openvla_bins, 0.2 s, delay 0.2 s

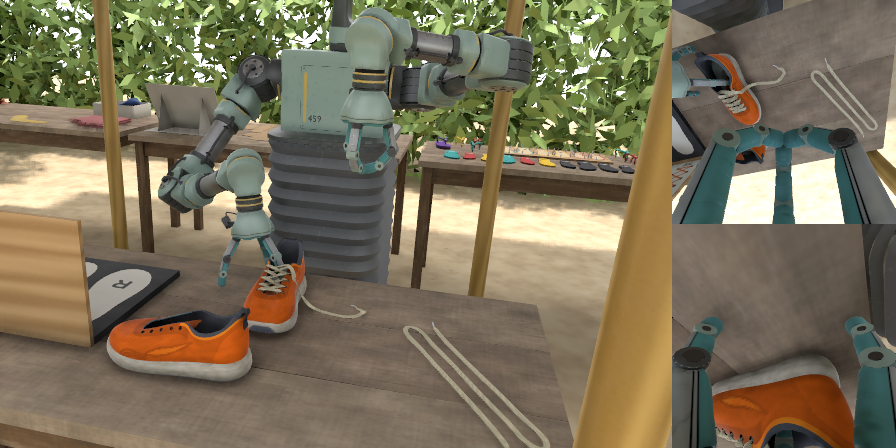R -177 113 1240, 9 97 21, 94 -15 31, 142, tips 0 -82 147, 71 41 147, -71 41 146. L 50 -96 1008, -5 95 32, 100 3 5, 0, tips 0 7 134, 6 -4 134, -6 -4 133. Base. Camera 535, 5 -95 -32

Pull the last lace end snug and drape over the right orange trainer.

128 128 128 128 128 128 239 128 128 128 128 128 128 128 128 128 127 159 143 128 121 126 17 128 136 129 136 123 129 121 124 129 128 128 128
